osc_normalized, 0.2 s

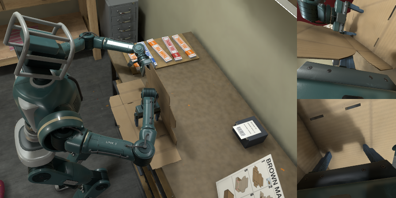R 447 -109 835, 0 1 -100, -100 1 0, 99. L 536 48 926, 1 -95 -32, 0 32 -95, 0. Base. Camera 89 -892 2039, 27 58 -77, 93 -36 5

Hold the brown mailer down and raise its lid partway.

[0.000, 0.000, 0.000, 0.000, 0.000, 0.000, -0.80, 0.170, 0.040, -0.048, 0.000, 0.000, 0.000, 1.00, 0.000, 0.000, 0.000]
